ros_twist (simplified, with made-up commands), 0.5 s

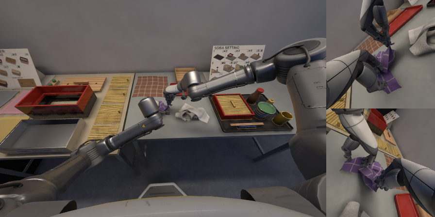R 637 -75 908, 4 -3 -100, 50 87 0, 0, tips 19 51 134, 28 57 136, 6 48 132, -11 51 131. L 566 19 871, 0 2 -100, -99 11 0, 34, tips 14 -26 134, 25 -76 135, 6 -76 135, -11 -76 131. Base. Head -3 50. Camera 133 -5 1452, 64 -3 -77, -5 -100 0

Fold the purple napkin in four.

right_twist: {linear: {x: 0.001, y: -0.004, z: 0.002}, angular: {x: 0.00, y: 0.00, z: 0.00}}
right_gripper: {position: 0.000}
right_thumb: {thumb_x: 0.000, thumb_y: 0.000, thumb_z: 0.000}
right_index: {index_x: 0.000, index_y: 0.000, index_z: 0.000}
right_middle: {middle_x: 0.000, middle_y: 0.000, middle_z: 0.000}
right_ring: {ring_x: 0.000, ring_y: 0.000, ring_z: 0.000}
left_twist: {linear: {x: -0.002, y: -0.008, z: -0.011}, angular: {x: 0.01, y: 0.01, z: 0.18}}
left_gripper: {position: 0.034}
left_thumb: {thumb_x: 0.000, thumb_y: 0.000, thumb_z: 0.000}
left_index: {index_x: 0.000, index_y: 0.000, index_z: 0.000}
left_middle: {middle_x: 0.000, middle_y: 0.000, middle_z: 0.000}
left_ring: {ring_x: 0.000, ring_y: 0.000, ring_z: 0.000}
cmd_vel: {linear: {x: 0.000, y: 0.000}, angular: {z: 0.000}}
head: {pan: 0.00, tilt: 0.00}
